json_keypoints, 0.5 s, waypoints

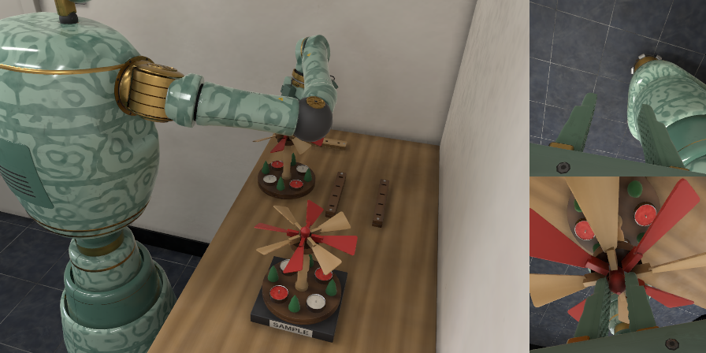R 437 -329 991, -23 16 -96, -50 -86 -3, 17. L 124 380 799, 0 0 -100, 33 -95 0, 44. Base. Camera -535 -897 1631, 67 45 -59, 55 -83 0
{"right": {"points": [464.5, -349.1, 1105.7, 446.4, -313.3, 991.1, 427.8, -345.4, 990.0]}, "left": {"points": [124.0, 379.4, 919.5, 134.7, 349.5, 799.4, 114.0, 409.7, 799.5]}, "base": [0.0, 0.0, 0.000]}

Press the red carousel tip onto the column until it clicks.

{"right": {"points": [464.4, -348.6, 1093.9, 442.2, -319.8, 979.1, 431.9, -337.5, 978.5]}, "left": {"points": [124.5, 379.3, 919.3, 135.2, 349.4, 799.3, 114.4, 409.6, 799.4]}}
